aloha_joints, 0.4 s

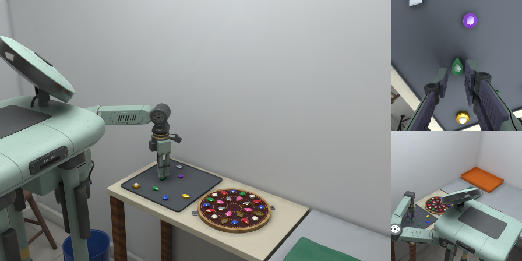R joints -49 101 77 117 74 96 -36, 636 -81 46, 0 0 -100, -56 -83 0, 25. Torso joints 545. Base. Camera -656 -950 913, 80 44 -41, 49 -87 2
[-0.858, 1.770, 1.342, 2.042, 1.288, 1.676, -0.631, 0.21, 0.545, 0.000, 0.000, 0.000]

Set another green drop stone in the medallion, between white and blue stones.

[-0.855, 1.756, 1.367, 2.053, 1.313, 1.658, -0.637, 0.21, 0.545, 0.000, 0.000, 0.000]
